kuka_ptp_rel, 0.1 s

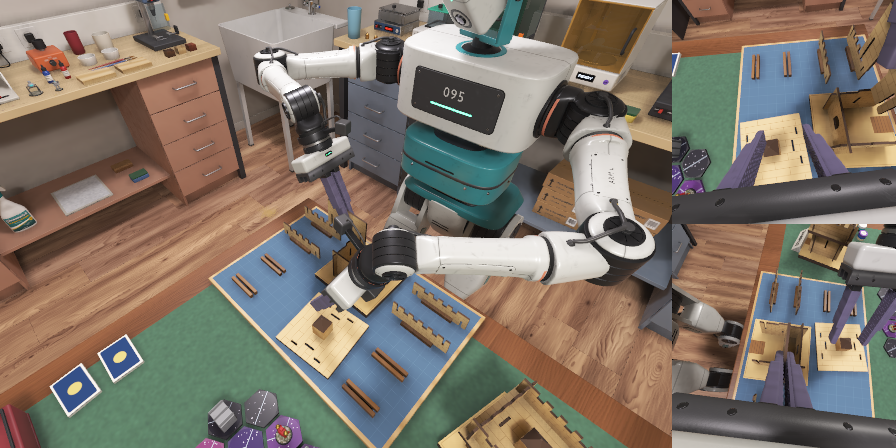R joints 86 48 -81 115 -78 69 -24, 409 -61 187, 1 50 -87, 100 -1 0, 4. L joints 82 27 -85 77 -78 65 -40, 551 17 122, 4 -51 -86, -100 -8 0, 60. Torso joints 322. Base. Camera 833 324 730, -51 -50 -70, -69 72 -2

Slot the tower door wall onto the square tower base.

R: PTP_REL {A1 0.94, A2 -1.69, A3 -1.64, A4 2.46, A5 -1.85, A6 -1.73, A7 4.37}
R: GRIP(0.0)
L: PTP_REL {A1 -0.18, A2 -0.78, A3 -0.43, A4 -2.52, A5 0.60, A6 -0.37, A7 -1.71}
SET_torso({t1 -0.8})
